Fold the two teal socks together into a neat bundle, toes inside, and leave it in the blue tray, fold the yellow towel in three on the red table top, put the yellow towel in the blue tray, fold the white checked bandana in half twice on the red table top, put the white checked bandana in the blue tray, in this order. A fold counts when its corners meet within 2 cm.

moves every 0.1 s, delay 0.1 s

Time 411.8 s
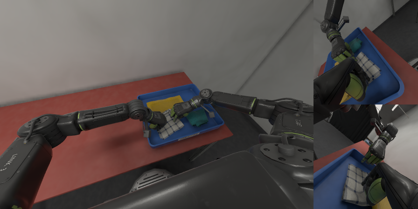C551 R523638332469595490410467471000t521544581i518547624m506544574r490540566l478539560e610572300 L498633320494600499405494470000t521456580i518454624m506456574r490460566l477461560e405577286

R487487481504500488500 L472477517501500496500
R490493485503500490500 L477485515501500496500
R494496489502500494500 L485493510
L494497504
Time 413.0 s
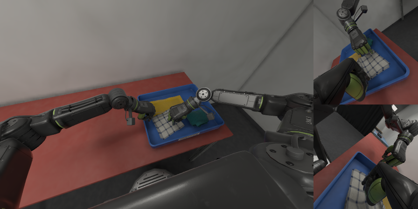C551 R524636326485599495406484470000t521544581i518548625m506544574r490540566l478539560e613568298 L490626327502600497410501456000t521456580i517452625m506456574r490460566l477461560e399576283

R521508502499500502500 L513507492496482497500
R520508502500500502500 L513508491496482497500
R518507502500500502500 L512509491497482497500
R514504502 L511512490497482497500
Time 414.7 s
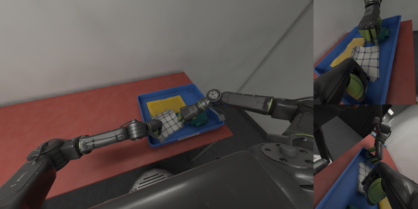C551 R536641328480598494407479470000t521544581i518549625m506543575r490539568l478539561e616567294 L503646316519598491454500411000t521456580i517452625m506456574r490460566l477461560e408599274

Ri501509503m499502505r499501505l499500504
Ri501509502m500502505r499501505l499500504
Ri501509502m500502505r499501505l499501504
Ri501509502m500502505r499502505l499501504
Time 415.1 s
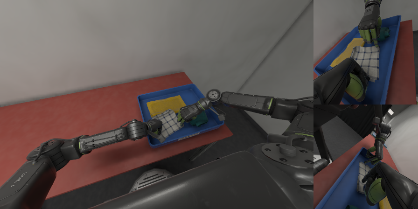C551 R536641328480598494407479470000t521544581i519559627m505546582r489541574l477539567e616567294 L503646316519598491454500411000t521456580i517452625m506456574r490460566l477461560e408599274

Ri500509501m500503505r500502505l499501504
Ri500509501m500503505r500502505l499501504
Ri500509501m500503505r500502505l499502504
Ri500509500m500503505r500503505l499502504
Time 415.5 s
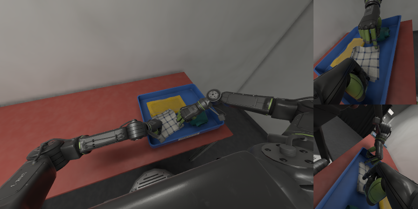C551 R536641328480598494407479470000t521544581i520570629m505549589r488543580l476540572e616567294 L503645316519598491454500411000t521456580i517452625m506456574r490460566l477461560e408599274

Ri500509500m500503505r500503505l499502504
Ri500506500m500504505r500503505l500502504
Rm500504505r500503505l500503504 L500500499
Ri500506500m500504504r500503504l500503504 L500503499
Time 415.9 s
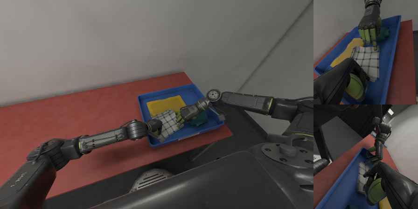C551 R536641328480598494407479470007t521544581i520579629m505553595r488547587l475543577e616567294 L503646316519598491454500411000t521456580i517452625m506456574r490460566l477461560e408599274

Ri500506499m500505504r500504504l500503504 L500504499
Ri500506499m500505504r500504504l500503504
Rm500505504r500504504l500503504 L500500498
Rm500505504r500504504l500504503 L500500498
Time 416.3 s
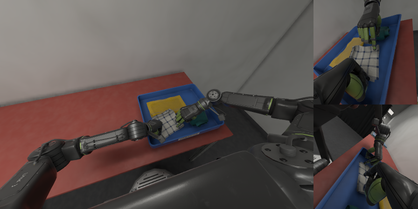C551 R536641328480598494407479470011t521544581i520582629m505559600r488551592l475547582e616567294 L503647316519598491454500411000t521456580i517452625m506456574r490460566l477461560e408600274

Rm500505504r500505504l500504503 L500500499
Rm500506504r500505504l500504503 L501500500
Rm499506503r500505504l500504503 L502500500
Rm499506503r500505504l500504503 L502501500
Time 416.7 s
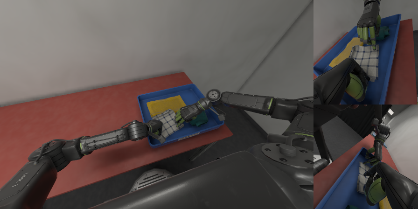C551 R536641328480598494407479470014t521544581i520582629m505566606r488557597l475552586e616567294 L503647316519598491454500411000t521456580i517453624m506456574r490460566l477461560e409600274

Rm500506503r500505503l500504503 L502501500
Rm500506503r500506503l500505503 L502500500
Rm500506503r500506503l499504503 L503500500i500497501
Rm500507502r500506503 L503501500
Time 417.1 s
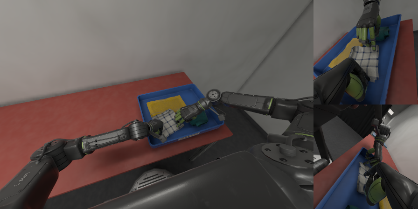C551 R536641328480598494407479470018t521544581i520582629m505573609r488564602l475557590e616567294 L504647317519598491454500411000t521456580i517454624m506456574r490460566l477461560e410600275

Rm500507502r500506503l499502502 L502501500
Rm500506502r500505502l499501502 L502500500
Rm500504502r500504502 L501500500i499496501
Rm500503502r500503502l499501502 Li499495501
